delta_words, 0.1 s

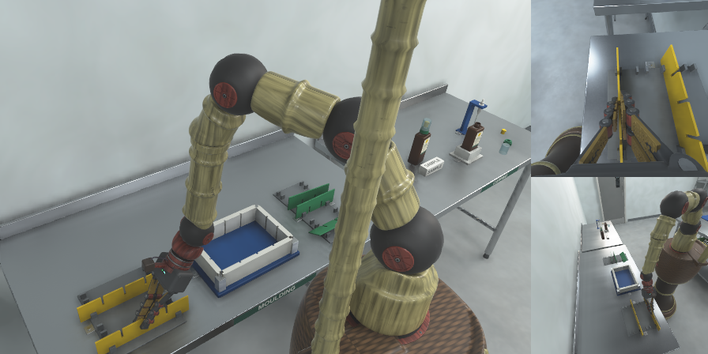R -239 1001 734, -45 83 -34, -60 0 80, 4. Base. Camera 1052, 4 59 81, 100 -6 0

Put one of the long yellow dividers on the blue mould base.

R up 16 close 4 B500500500
